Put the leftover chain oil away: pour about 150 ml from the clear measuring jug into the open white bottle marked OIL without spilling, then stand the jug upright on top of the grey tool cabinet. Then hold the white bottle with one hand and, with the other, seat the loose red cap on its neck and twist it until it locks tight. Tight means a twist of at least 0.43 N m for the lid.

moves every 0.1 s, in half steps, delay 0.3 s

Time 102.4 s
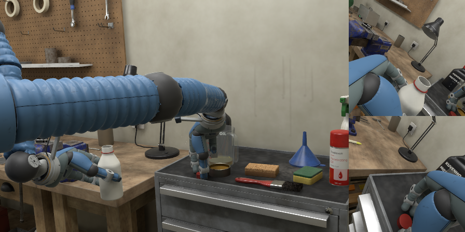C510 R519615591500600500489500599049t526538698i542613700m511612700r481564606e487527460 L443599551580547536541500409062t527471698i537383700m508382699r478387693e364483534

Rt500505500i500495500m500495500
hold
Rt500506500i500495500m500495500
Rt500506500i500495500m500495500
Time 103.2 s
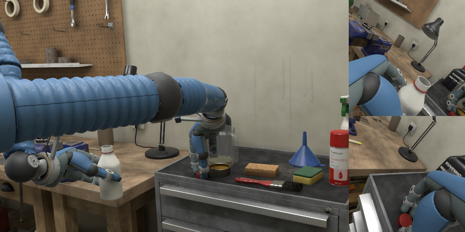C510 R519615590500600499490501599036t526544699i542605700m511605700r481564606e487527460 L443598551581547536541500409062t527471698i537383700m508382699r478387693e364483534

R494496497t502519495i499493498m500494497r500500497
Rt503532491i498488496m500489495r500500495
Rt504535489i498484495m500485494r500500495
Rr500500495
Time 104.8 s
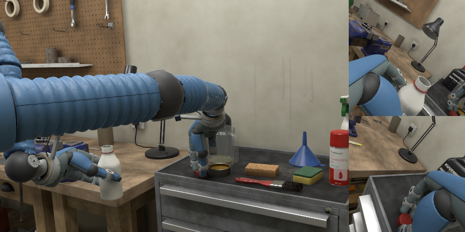C510 R518611590501600500487500599028t527548698i542602700m511602699r481568591e489524458 L443598551581547536541500409062t527471698i537383700m508382699r478387693e364483534

R447452468500460496500
R445452467500456496500
R445452464500454496500
R445452467501454497500e491508512
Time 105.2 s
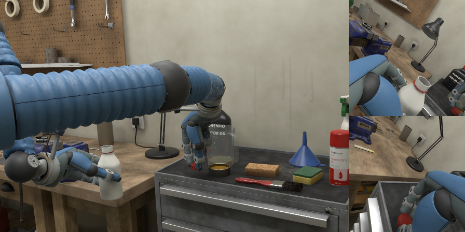C510 R513604587503600501473500596028t527548698i542602700m511602699r481568591e492520454 L443598551581547536541500409062t527471698i537383700m508382699r478387693e364483534

R446452466501456497500
R446454466498456497500
R444454465498454497500
R442450466498454497500
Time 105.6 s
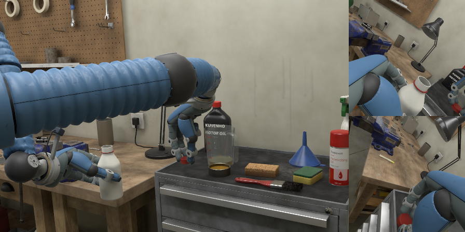C510 R503595581507600505446500584028t527548698i542603700m511602699r481568591e496517449 L443598551581547536541500409062t527471698i537383700m508382699r478387693e364484534

R443452463498454497500
R445454464497456495500
R446456466499456494500
R445456467499454494500e477496533
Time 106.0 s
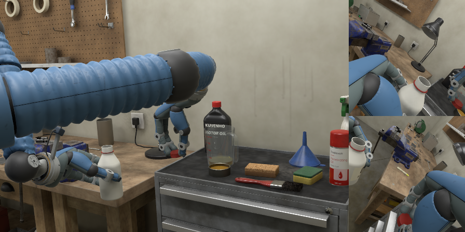C510 R496589577509599508428501569028t527548698i542603700m511602699r481568591e496514448 L443598551581547536541500409062t527471698i537383700m508382699r478387693e364483534

R445456467498454497500
R446456466498456497500
R446460466498456497500
R445460467497456495500
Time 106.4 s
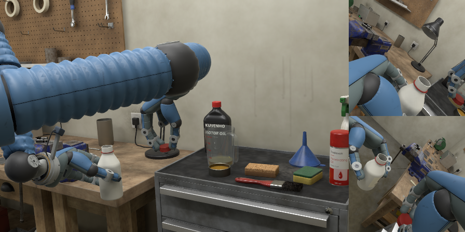C510 R487582571511599511412504547028t527548698i542603700m511602699r481568591e496511448 L443598551581547536541500409062t527471698i537383700m508382699r478387693e364483534

R443460468497454495500
R444462470497456495500
R446464469499456494500
R447466468499456494500e475498533
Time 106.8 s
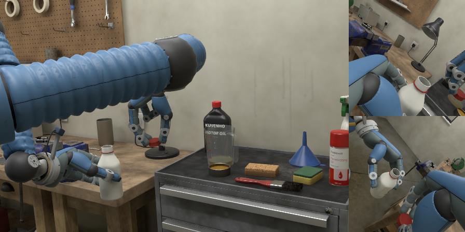C510 R477574565510598515402507519028t527548698i542603700m511602699r481568591e495507450 L443598551581547536541500409062t527471698i537383700m508382699r478387693e364483534

R445468467500454496500e474498535
R444472470498454497500e469498535
R444476470497454495500e468492534
R446480473499456494500e470496537
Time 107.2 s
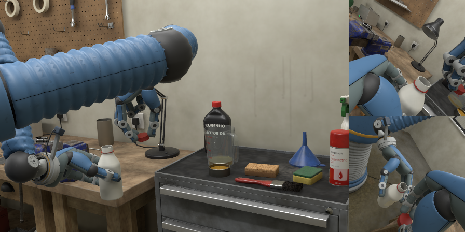C510 R470569560510598518401511496028t527548698i542603700m511602699r481568591e493504451 L443598551581547536541500409062t527471698i537383700m508382699r478387693e364483534

R446484473499456494500
R446488473499456494500
R444494474497458495500
R445500476498464497500
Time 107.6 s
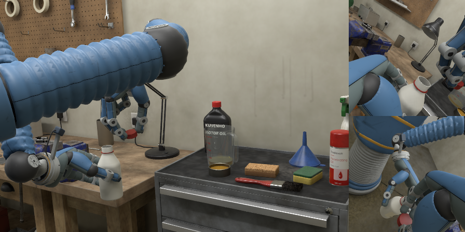C510 R460564555508597522407515467028t527548698i542603700m511602699r481568591e491502454 L443598551580547536541500409062t527471698i537383700m508382699r478387693e364483534

R449504478498472497500
R454508480499482498500
R459510484499490498500
R465510487498496501500
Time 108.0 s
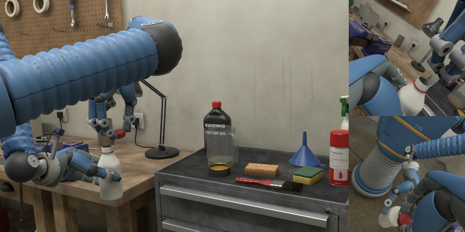C510 R451564551506597524418518445028t527548698i542603700m511602699r481568591e488500456 L443598551581547536541500409062t527471698i537383700m508382699r478387693e364484534

R472510491
R478506494
R485504494
R491500496
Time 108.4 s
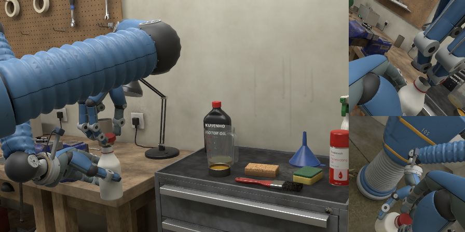C510 R445566549506597524422520440028t527548698i542603700m511602699r481568591e488500456 L443598551581547536541500409062t527471698i537383700m508382699r478387693e364484534

hold
hold
hold
R497504499500498500500i497482494m499484494r500501499
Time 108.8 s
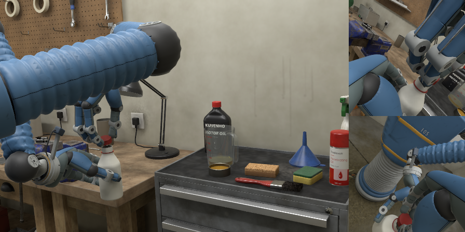C510 R443567548505597523422519440028t527548698i542603700m511602699r481568591e488501456 L443598551580547536541500409062t527471698i537383700m508382699r478387693e364484534

R498510501501498497500e492516514
R498516501e493522513 Lt502465493i499519496m501510498r501505499
R497514502
R496508500
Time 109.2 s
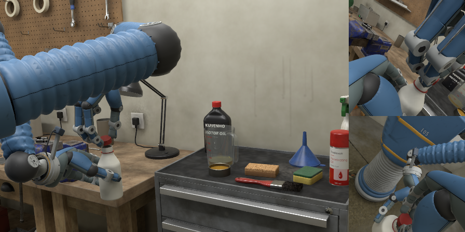C510 R443568548505597523422518440028t527548698i542602700m511601699r481569590e488502456 L443598551580547536541500409062t527471698i537383700m508382699r478387693e364484534

R497504499
R498500501
R498498505
R499496510
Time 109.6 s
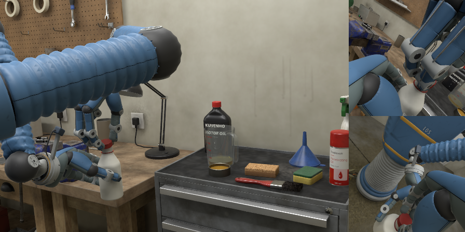C510 R443570548506597524423519440028t527548698i542602700m511601699r481569590e488503457 L443598551580547536541500409063t527471698i536383700m508382699r478387693e364484534

R500496512498500501500
R500498512489500501500
R501498513480500505500
R499500514472500504500
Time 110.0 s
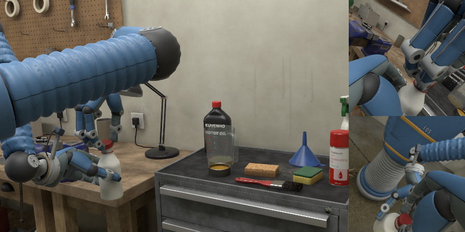C510 R443571549505597524423519439028t527548698i542602700m511601699r481569590e488503457 L443598551580547536541500409063t527471698i536383700m508382699r478387693e364484534

R499500514471500505500
R498504508474500503500e420512570
R497504504482500501500
R496504497490500499500e455498534
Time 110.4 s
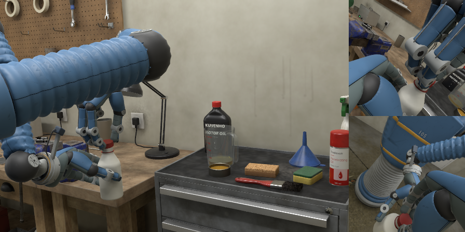C510 R444571551501599511422508437028t527548698i542602700m511601699r481569590e478505468 L443598551580547536541500409062t528471698i536383700m508382699r478387693e364483534

R494504494
R496504493e483486510
R495504496 Lt499465492
hold
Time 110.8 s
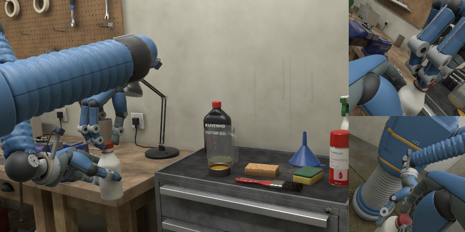C510 R444572551499600500422499437028t527548698i542602700m511601699r481569590e471505473 L443599551580547536541500409062t528471698i536383700m508382699r478387693e364483534

hold
hold
R498498497
hold
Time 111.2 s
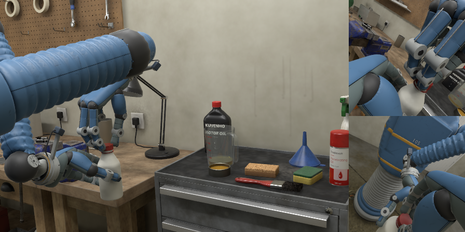C510 R443573551500600500422500437028t527548698i542602700m511601699r481569590e471503473 L443599551580547536541500409062t527471698i536383700m508382700r478387693e364484534

R498498497500508500500
R498498497500546500500e529482474
R499500498500588500500
R503498496500620500500
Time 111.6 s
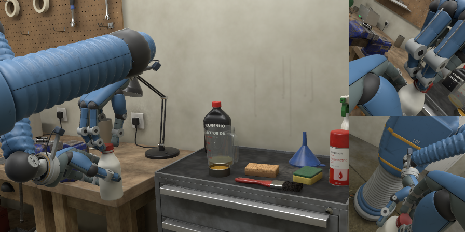C510 R443573551500600500422500437028t527548698i542602700m511601699r481569590e472503473 L443599551580547536541500409062t527471698i536383700m508382700r478387693e364484534

R503496494502630503500e615468366
R502496495505628504500
R499496494506624506500e583458366
R497496495506612506500
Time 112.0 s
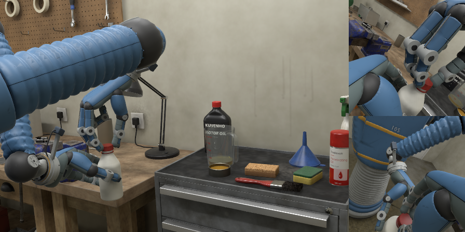C510 R443574551503600499404502473028t527548698i542602700m511601699r481569590e481497462 L443599551581547536541500409063t527471698i536383700m508382700r478387694e364484534

R495496496506602506500
R495496496505592504500
R495498496504584503500e476404454
R495498496503576501500
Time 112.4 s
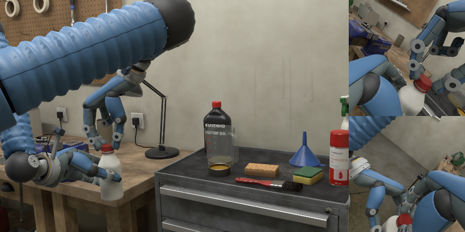C510 R444574550502600498415503552028t527548698i542602700m511601699r481569590e496482435 L443599550581547536541500409063t527471698i536383700m508382700r478387694e364484535

R494498497503570501500
R494498497502568499500
R496498497502564499500e359366535
R496498497501558497500e345382546
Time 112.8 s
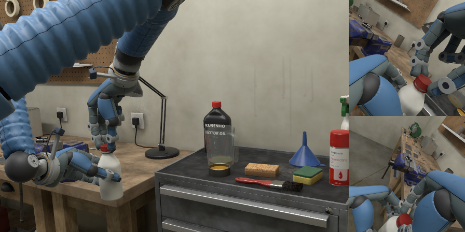C510 R444574550499600499451501587028t527548698i542602700m511601699r481569590e489462428 L443599551581547536541500409063t527471698i536383700m508382700r478387694e364484535

R496498497498554497500
R496498497498552497500e321418561
R496498497498552497500
R495498498498552497500
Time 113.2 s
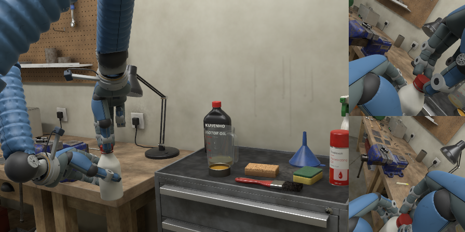C510 R443574550498600500483499599028t527548698i542602700m511601699r481569590e470443431 L443599551581547536541500409063t526471698i536383700m508382700r478387694e364484535

R495498498497554495500
R495498498497554495500e321494557
R497498499498556497500
R497500499498558497500e368518542
